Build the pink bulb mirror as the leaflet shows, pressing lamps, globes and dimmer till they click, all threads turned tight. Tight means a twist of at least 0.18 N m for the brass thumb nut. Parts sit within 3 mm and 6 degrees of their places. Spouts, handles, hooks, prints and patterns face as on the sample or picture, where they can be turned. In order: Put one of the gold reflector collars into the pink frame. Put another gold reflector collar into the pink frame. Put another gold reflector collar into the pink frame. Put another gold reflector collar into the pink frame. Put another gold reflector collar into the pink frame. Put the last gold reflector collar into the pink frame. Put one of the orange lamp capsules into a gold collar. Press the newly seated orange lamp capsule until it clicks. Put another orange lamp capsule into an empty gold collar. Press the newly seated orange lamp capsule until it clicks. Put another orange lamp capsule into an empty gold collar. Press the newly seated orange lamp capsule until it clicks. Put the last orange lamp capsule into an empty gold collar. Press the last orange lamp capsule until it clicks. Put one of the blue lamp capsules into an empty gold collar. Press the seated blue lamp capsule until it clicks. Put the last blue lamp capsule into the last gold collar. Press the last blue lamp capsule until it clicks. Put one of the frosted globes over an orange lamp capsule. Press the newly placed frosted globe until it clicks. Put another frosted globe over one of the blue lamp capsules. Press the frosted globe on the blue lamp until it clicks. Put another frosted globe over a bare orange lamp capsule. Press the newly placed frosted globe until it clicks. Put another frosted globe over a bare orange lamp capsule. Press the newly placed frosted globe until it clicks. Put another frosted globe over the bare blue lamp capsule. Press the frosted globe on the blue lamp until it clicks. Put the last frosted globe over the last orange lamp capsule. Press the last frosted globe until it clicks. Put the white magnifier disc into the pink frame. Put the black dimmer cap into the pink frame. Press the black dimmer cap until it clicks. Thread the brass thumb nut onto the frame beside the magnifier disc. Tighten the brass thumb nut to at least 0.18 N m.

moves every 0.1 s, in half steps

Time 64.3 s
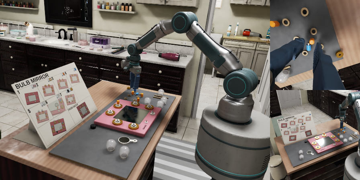C522 R507645605500600500455500590027e568531551

R498554494500512500500
R501550492500510500500
R502532493
R505516496
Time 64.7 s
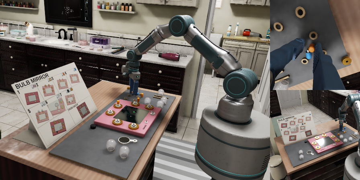C522 R507654604500600500460500592027e565535553

hold
hold
R502500499500500500482
hold
hold
